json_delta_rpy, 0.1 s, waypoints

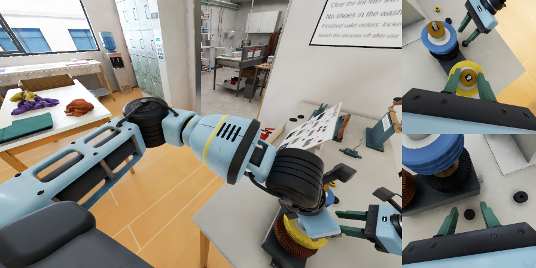R 531 -296 851, 26 51 -82, 90 -44 1, 50. L 426 -155 970, 23 -51 -83, -91 -42 0, 37. Base. Camera 193 35 1327, 73 32 -60, 40 -92 0

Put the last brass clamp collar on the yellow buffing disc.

{"right": {"position": {"x": -4.5, "y": -0.9, "z": 0.0}, "rotation": {"roll": 0.0, "pitch": -0.2, "yaw": -0.5}}, "left": {"position": {"x": 0.1, "y": 0.1, "z": 1.2}, "rotation": {"roll": -0.7, "pitch": -0.4, "yaw": -0.5}, "grip": 0.49}, "base": {"forward": 0.1, "left": -0.3, "turn_left": 0.0}}
